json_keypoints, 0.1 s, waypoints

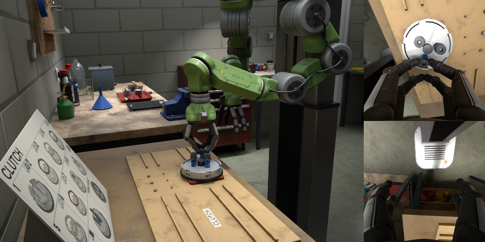R 149 -121 56, 0 0 -100, 0 100 0, 126, tips 18 -74 147, 18 74 147, -18 74 147, -18 -74 147. L 419 147 88, -1 0 -100, 94 -34 0, 14, tips 18 14 147, 18 -16 146, -18 -6 144, -18 6 144. Base. Camera 819 993 430, -36 -90 -26, -92 38 -4
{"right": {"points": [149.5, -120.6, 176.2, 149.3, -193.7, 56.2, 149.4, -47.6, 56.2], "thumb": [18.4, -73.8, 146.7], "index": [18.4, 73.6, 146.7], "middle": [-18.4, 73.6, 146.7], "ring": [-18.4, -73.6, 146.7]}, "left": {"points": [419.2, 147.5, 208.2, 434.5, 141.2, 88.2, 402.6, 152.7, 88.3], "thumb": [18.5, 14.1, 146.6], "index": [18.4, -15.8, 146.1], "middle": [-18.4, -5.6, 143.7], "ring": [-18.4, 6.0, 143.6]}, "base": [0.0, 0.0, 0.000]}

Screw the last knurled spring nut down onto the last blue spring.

{"right": {"points": [148.6, -120.4, 176.4, 148.5, -193.5, 56.4, 148.5, -47.4, 56.3]}, "left": {"points": [415.7, 147.9, 208.4, 424.5, 143.3, 88.4, 406.9, 152.9, 88.4], "thumb": [18.5, -9.8, 133.6], "index": [18.4, 16.9, 128.2], "middle": [-18.4, 19.3, 128.4], "ring": [-18.4, -18.9, 128.3]}, "base": [0.3, 0.1, 0.000]}
